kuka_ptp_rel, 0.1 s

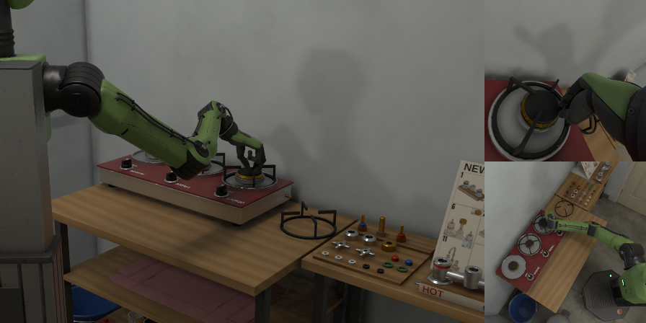R joints 24 46 78 -91 70, 491 -607 938, 1 -13 -99, 9 -99 14, 0, tips 15 38 123, 23 53 125, 6 53 125, -10 43 56. Torso joints 726. Base. Camera -1400 -438 1559, 95 -7 -30, -7 -100 2

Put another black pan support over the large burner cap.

PTP_REL {A1 -0.09, A2 0.00, A3 0.10, A4 -0.04, A5 0.07}
GRIP(1.9)
SET_index({index_x -0.3, index_y 1.1, index_z 0.1})
SET_middle({middle_x 0.1, middle_y 1.1, middle_z 0.2})
